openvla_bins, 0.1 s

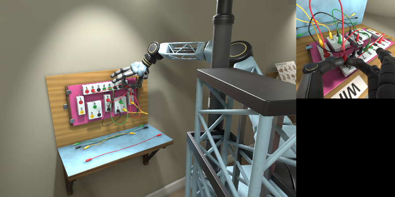R -132 -80 1226, -66 69 30, -70 -41 -58, 4, tips 0 -16 160, 30 98 175, 0 11 162, -30 98 175. Base. Camera 1342, -1 -96 -29

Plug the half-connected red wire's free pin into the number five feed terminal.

128 128 128 128 128 128 17 128 125 129 128 128 128 128 133 129 128 134 124 128 128 128
